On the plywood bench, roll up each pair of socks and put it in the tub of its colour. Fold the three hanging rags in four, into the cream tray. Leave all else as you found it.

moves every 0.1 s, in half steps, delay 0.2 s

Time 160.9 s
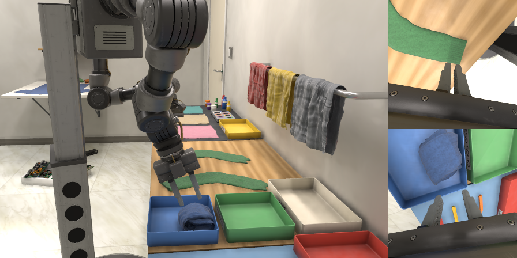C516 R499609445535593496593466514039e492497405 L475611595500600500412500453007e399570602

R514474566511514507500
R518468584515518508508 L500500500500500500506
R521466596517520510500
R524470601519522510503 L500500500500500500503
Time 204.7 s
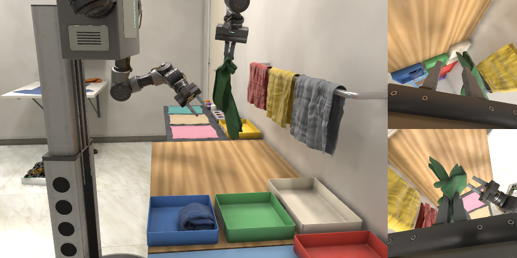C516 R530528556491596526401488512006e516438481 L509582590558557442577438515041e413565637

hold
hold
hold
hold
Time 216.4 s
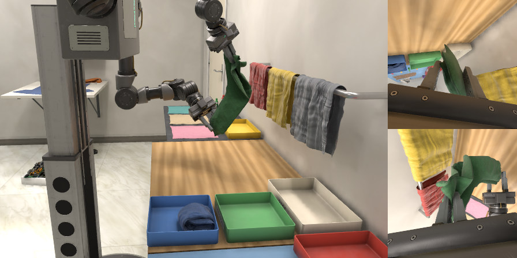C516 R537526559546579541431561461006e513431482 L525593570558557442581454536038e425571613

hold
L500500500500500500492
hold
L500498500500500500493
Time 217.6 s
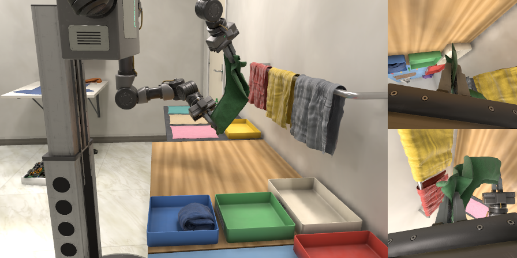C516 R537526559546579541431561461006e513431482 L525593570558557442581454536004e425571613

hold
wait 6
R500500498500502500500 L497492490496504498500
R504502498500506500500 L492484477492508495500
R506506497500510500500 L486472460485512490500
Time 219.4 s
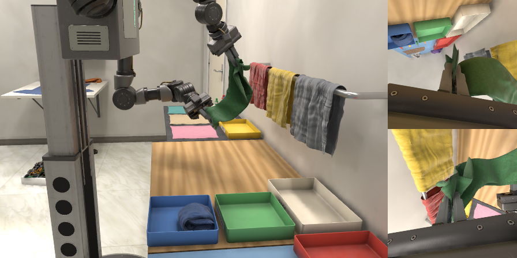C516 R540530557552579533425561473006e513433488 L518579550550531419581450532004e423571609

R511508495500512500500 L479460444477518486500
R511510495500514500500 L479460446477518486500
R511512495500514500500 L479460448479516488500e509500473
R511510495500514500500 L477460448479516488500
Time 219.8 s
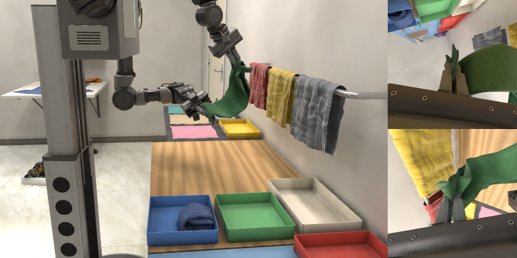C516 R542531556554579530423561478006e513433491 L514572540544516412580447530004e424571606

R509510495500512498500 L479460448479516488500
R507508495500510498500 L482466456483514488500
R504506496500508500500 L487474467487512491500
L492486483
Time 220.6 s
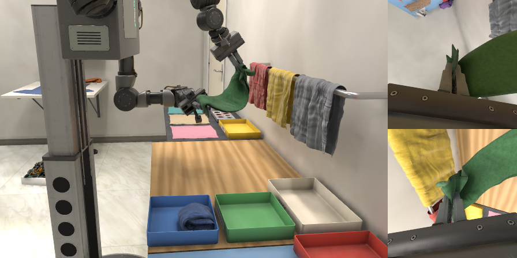C516 R544534555557579523422561487006e513435495 L509562527531495405578444528004e427571600

hold
hold
hold
hold
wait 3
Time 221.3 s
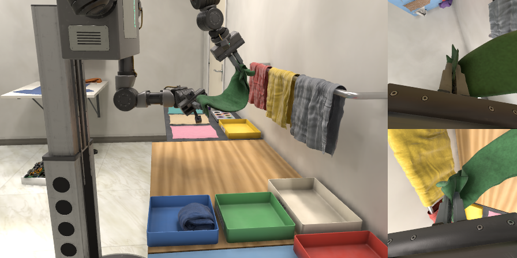C516 R544534555557579523422561487006e513435495 L509562527531495405578444529004e427571600

hold
hold
L500500500
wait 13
R500500500500500500524
hold
hold
hold
R500498500500500500525
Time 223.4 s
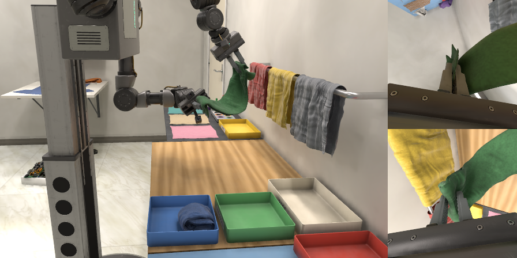C516 R544534555557579523422561487030e513435495 L509562527531495405578444529004e427571600

hold
hold
hold
R498500500500502500505
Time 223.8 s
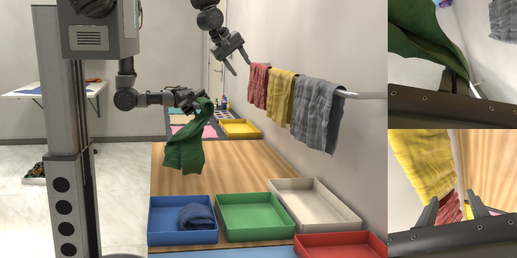C516 R544534555557579523422561487055e513435495 L509562527531495405578444529004e427571600

R496496498
R490488497500500500500
R484478494
R477470492
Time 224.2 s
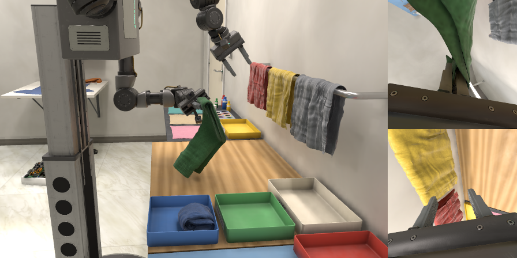C516 R544533554557579523421561487060e513434495 L509562527531495405578444529004e427571600

R475466490e480462496
R473466489
R479470492
R484478494
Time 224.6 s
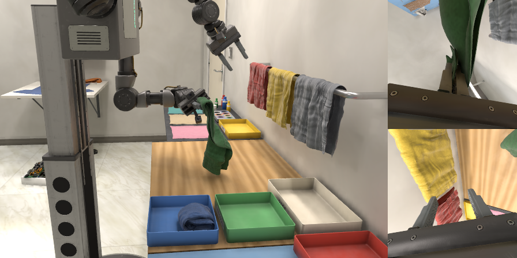C516 R539527553557579523422561487060e509428494 L509562527531495405578444529004e427571600

R492488495
hold
hold
hold
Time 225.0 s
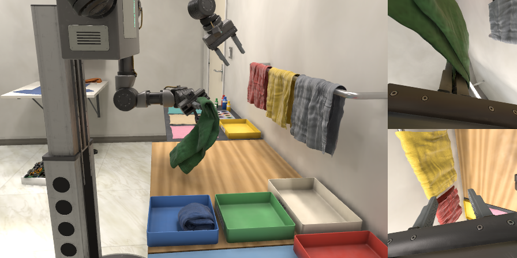C516 R537524552557579523422561487060e508425494 L509562527531495405578444529004e427571600

hold
hold
hold
hold
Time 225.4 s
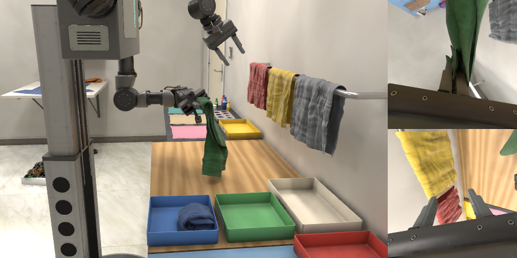C516 R537524552557579523422561487060e508425494 L509562527531495405578444529004e427571600

hold
hold
hold
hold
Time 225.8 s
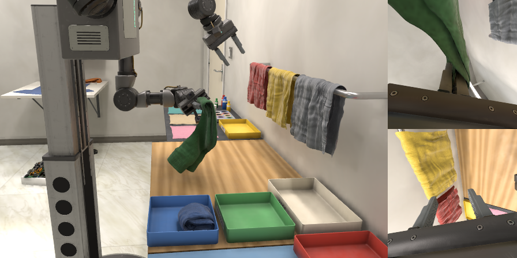C516 R537524552557579523421561487060e508425494 L509562527531495405578444529004e427571600

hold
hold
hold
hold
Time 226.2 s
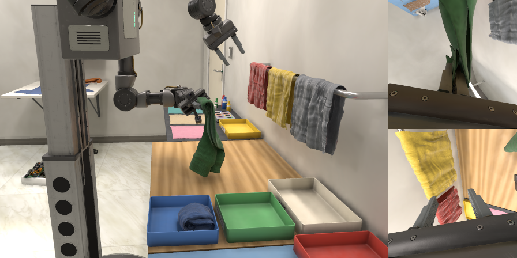C516 R537524552557579523421561487060e508425494 L509562527531495405578444529004e427571600

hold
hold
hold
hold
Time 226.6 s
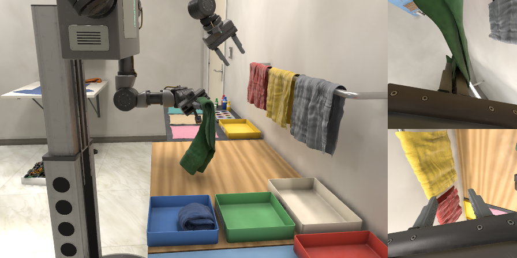C516 R537524552557579523421561487060e508425494 L509562527531495405578444529004e427571600

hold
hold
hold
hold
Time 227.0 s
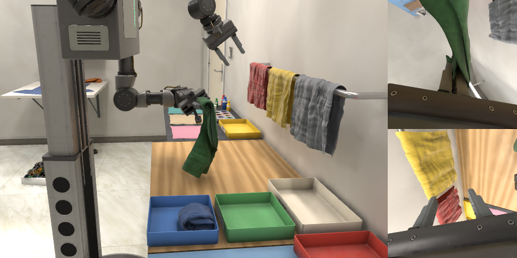C516 R537524552557579523421561487060e508425494 L509562527531495405578444529004e427571600

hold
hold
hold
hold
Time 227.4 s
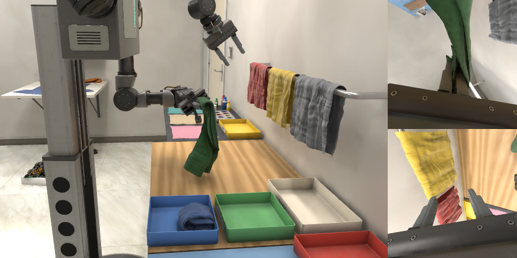C516 R537524552557579523421561487060e508425494 L509562527531495405578444529004e427571600

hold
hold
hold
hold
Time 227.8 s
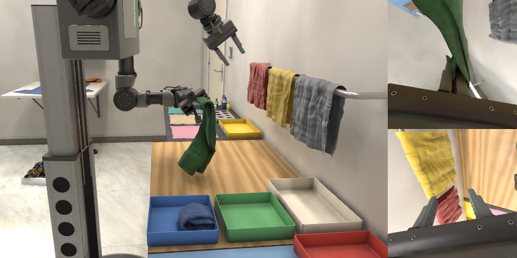C516 R537524552557579523421561487060e508425494 L509562527531495405578444529004e427571600

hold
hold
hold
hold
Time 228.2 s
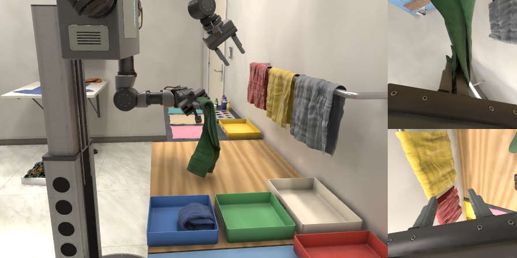C516 R537524552557579523421561487060e508425494 L509562527531495405578444529004e427571600

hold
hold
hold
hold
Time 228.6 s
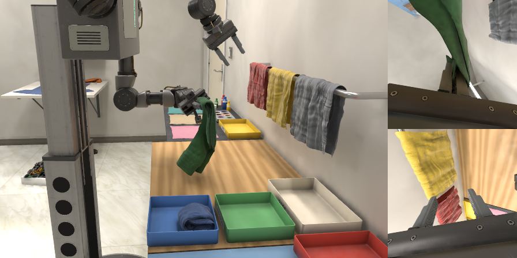C516 R537524552557579523421561487060e508425494 L509562527531495405578444529004e427571600

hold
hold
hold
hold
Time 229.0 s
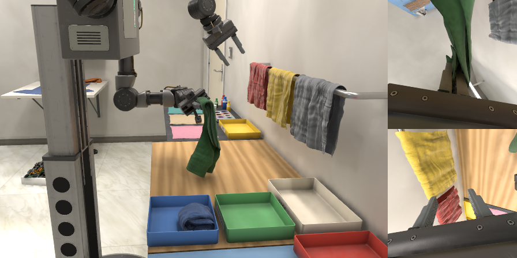C516 R537524552557579523421561487060e508425494 L509562527531495405578444529004e427571600

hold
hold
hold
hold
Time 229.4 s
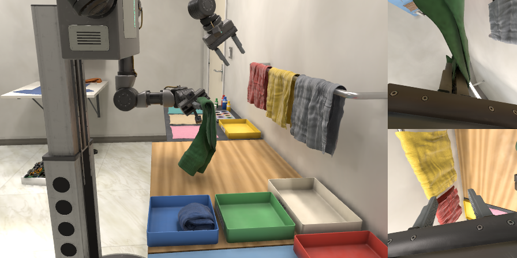C516 R537524552557579523421561487060e508425494 L509562527531495405578444529004e427571600

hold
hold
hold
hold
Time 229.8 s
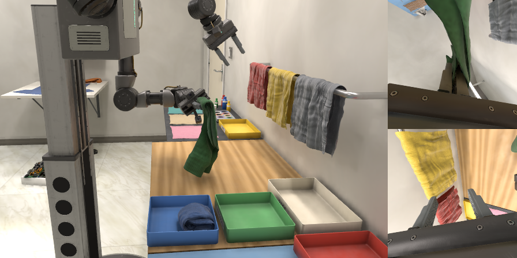C516 R537524552557579523421561487060e508425494 L509562527531495405578444529004e427571600

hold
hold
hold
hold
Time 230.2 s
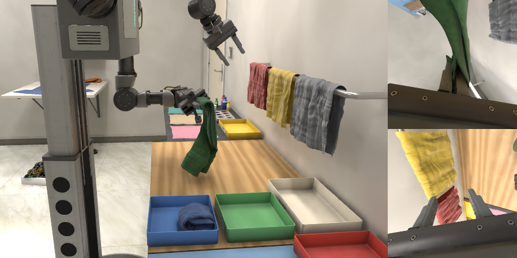C516 R537524552557579523421561487060e508425494 L509562527531495405578444529004e427571600

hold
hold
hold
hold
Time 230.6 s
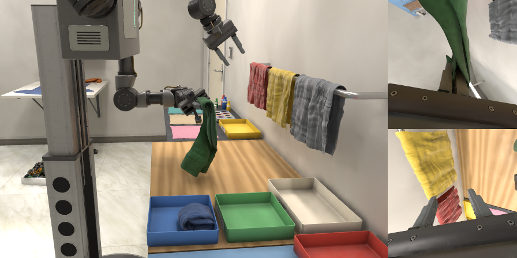C516 R537524552557579523421561487060e508425494 L509562527531495405578444529004e427571600

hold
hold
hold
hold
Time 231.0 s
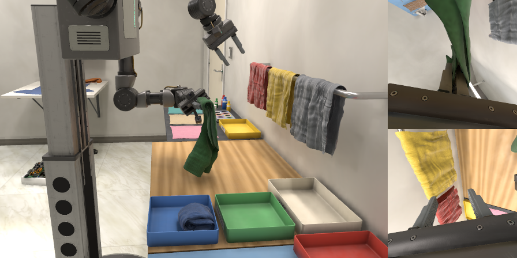C516 R537524552557579523421561487060e508425494 L509562527531495405578444529004e427571600

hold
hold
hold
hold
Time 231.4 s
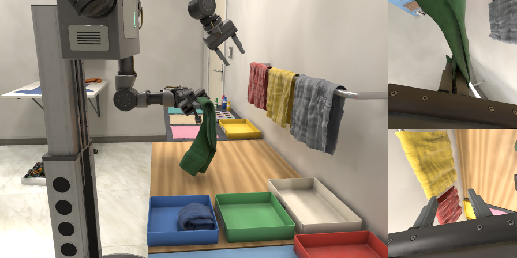C516 R537524552557579523421561487060e508425494 L509562527531495405578444529004e427571600

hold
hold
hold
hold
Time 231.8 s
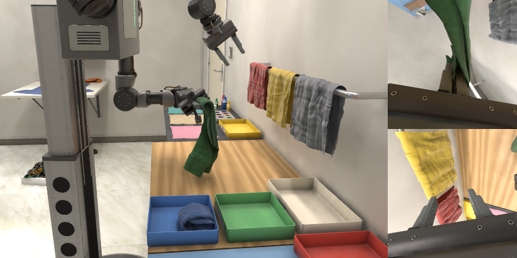C516 R537524552557579523421561487060e508425494 L509562527531495405578444529004e427571600

L500500500503500492500
L500500500506502482500
R498502496500500502500 L498498502509502473500
R497502494500500504503 L498498502511502467500
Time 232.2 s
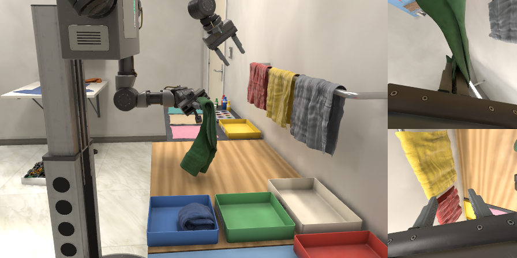C516 R537524552557579523421561487060e508425494 L509562527531495405575440528004e428571600

R497504490501502508500 L498498502512502463500
R495504489501502508504 L500498502512502459500
R495504485501502510500 L500498502510502459500
R493504485499502510500 L498498502510502461500
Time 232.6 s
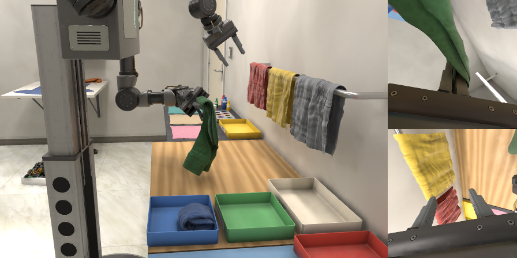C516 R537525550554581523419557488064e509426491 L508562528528495404559422522004e430571603

R494506483499502512500 L498498502510502461500
R492508483499502512504 L498498502510502461500
R492508481501502514500 L498498504510500459500
R492508479501502514500 L498500502510500461500e505500507
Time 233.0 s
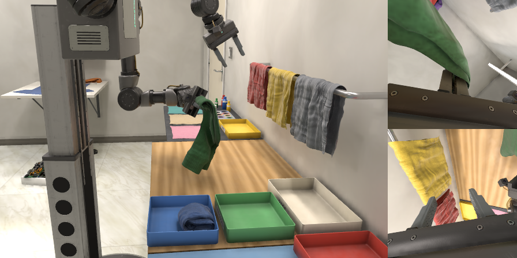C516 R535526547548585522415551489068e509426486 L508562528525494403537408516004e431571606

R492506477500502516500 L498498502510500461500
R490506475498502516505 L500498502510502461500
R490508475498502518500 L498498502510502461500
R490508477498502518503 L498498504508502461500
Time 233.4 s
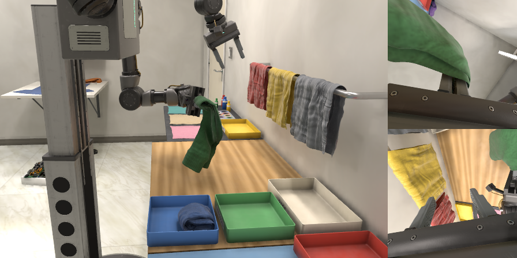C516 R534527543540589521410542490073e511427480 L508561529523494403512401509004e433571608

R490508477500504518500 L498498504508502461500
R488508475500504518500 L500498502508500459500
R489510471500504520500 L500498502508500459500
R489510471498502520505 L498498502508500461500
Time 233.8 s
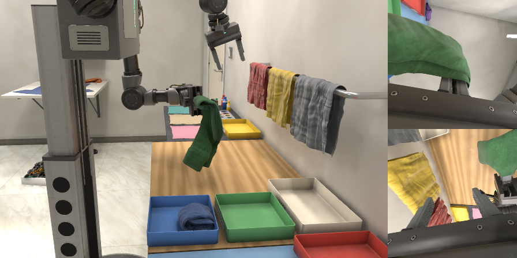C516 R532529539529593520405532492076e511429474 L508561529521493402485401504004e435571611

R489508471498504520500e501504472 L498498502508502461500
R489508473500504520503e499504472 L498498502506502460500
R488508475500504520500e501506472 L500498504506502458500
R488508475500502518503e503512470 L498500504506500458500
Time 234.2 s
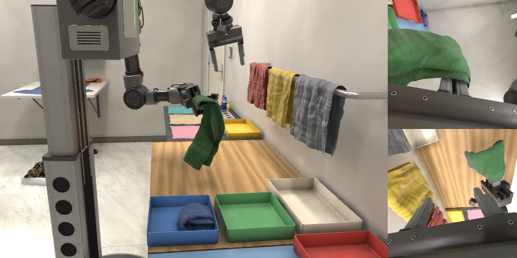C516 R530530533517597519402519494084e512430468 L507561529518492402460408500004e437570614

R489508473498502518500 L498498502506500460500
R489508473498502518503 L498498502506500460500
R489508473500504520500 L500498502506500460500
R488506475500504518500 L500498504506500458500e509500507
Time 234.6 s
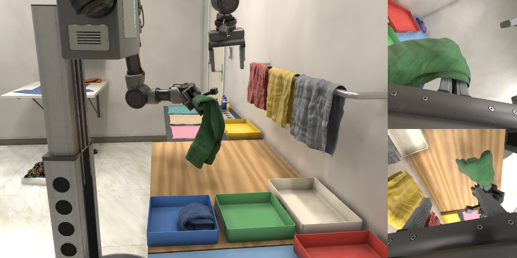C516 R528532529507598519400508495090e512432463 L507561530516492402440420497004e438570616

R490506475500504518500 L498498502506500460500
R490506477498502516504 L498498502504500460500
R490506477498502516500 L498498502504500460500
R490506479498502516500 L500498504504500458500
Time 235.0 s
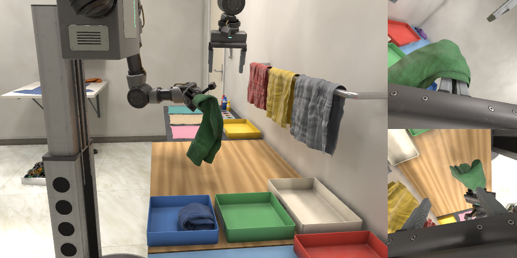C516 R526533523494598519400495498094e512435457 L507560531513491401419442494004e440570618

R490506481498502516500 L500498504504500458500
R492504481501502514504 L498498504504500458500
R494504483501502512500 L498498502504500460500
R494504483499502510500 L498498502504500460500
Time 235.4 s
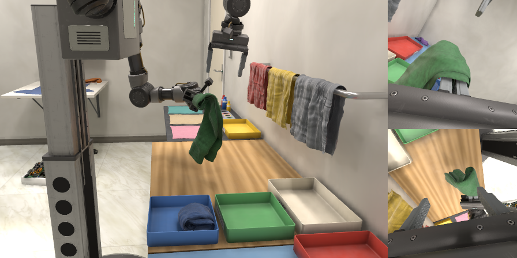C516 R524534520485597518401485499098e513437455 L507560531511490401406467493004e442569621

R493504487499502510500 L498498502504500460500
R495502489499502508500 L498498504502500460500
R497502492499502508500 L498498504502500460500
R497502492499500506500 L500500502502500460500
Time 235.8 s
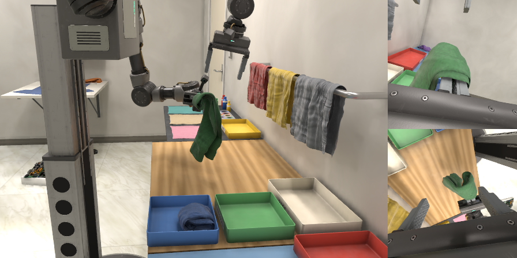C516 R523535517479596518402478500098e513438453 L506560532508490401401493493004e444569623

R497502494 L500500502503500466500
R496500496500500502500 L500498502502500476500
L498498502501500486500
L498498500
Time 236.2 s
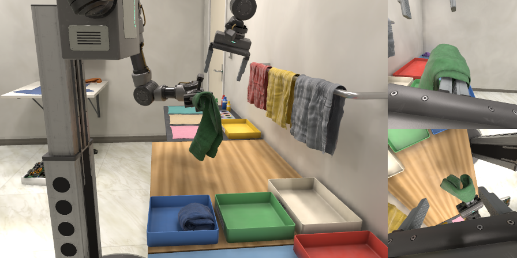C516 R522535516476595518403475501098e513439452 L506560532506490401401513493004e446568625

hold
hold
hold
hold
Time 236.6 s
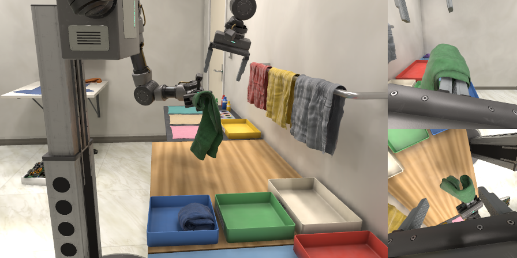C516 R522535516476595518403475501098e513439452 L506559532505490401402518493004e446568626

hold
R500500500
hold
hold
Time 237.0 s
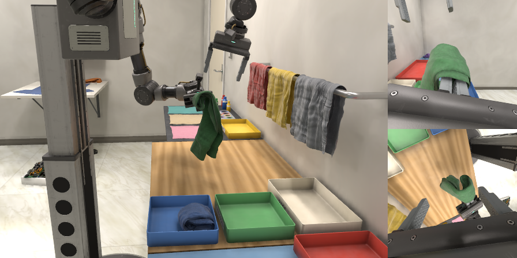C516 R522535516476595518403475501098e513439452 L506559532506490401402518493004e446568626

hold
hold
hold
hold
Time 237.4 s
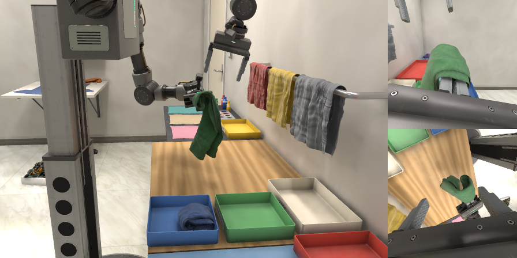C516 R522535515476595518403475501098e513439452 L506559532506490401402517493004e446568626

hold
hold
hold
hold
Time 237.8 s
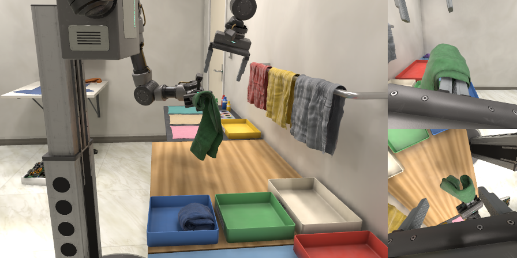C516 R522535515476595518403475501098e513439452 L506559532506490401402517493004e446568626

hold
hold
hold
hold
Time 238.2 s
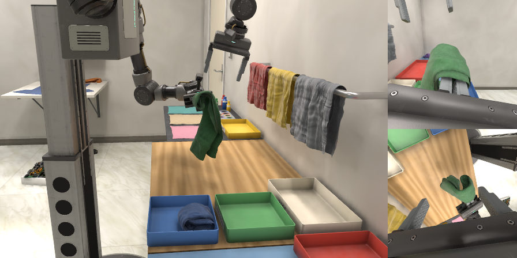C516 R522535515476595518403475501098e513439452 L506559532506490401402517493004e446568626

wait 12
L500500500501500492500
L500500500502500484500
L500500500503500472500
L498500500506498462500
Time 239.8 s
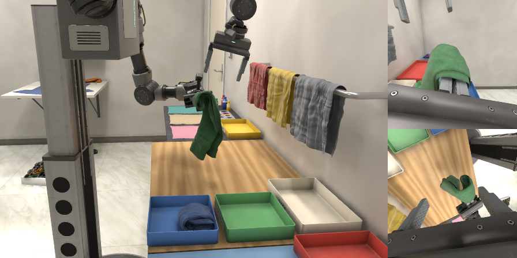C516 R522535515476595518403475501098e513439452 L506559532505490401403522493004e447568626

L498502500506498456500e505498507
L500502500506498456500
L500502500506498456500
L500500500506498456500
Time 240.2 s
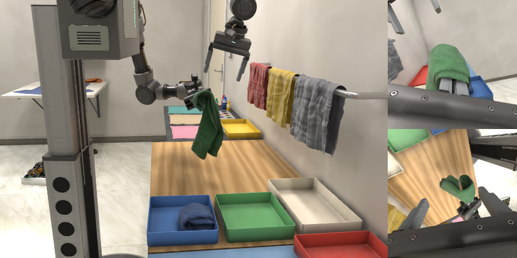C516 R522535516476595518403475501098e513439452 L506560532504492400412547493004e448567628

L498500500506500456500
L498500500506500456500
L500500500506500456500
L500500500506500456500
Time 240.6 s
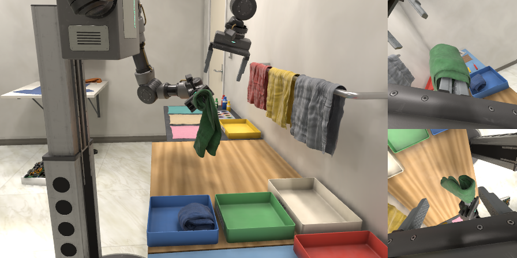C516 R522535515476595518403475501098e513439452 L506560532502495400429570495004e450566630

L500500500506500456500
L498502500506500456500
L498502500506502458500
L500502500504502456500
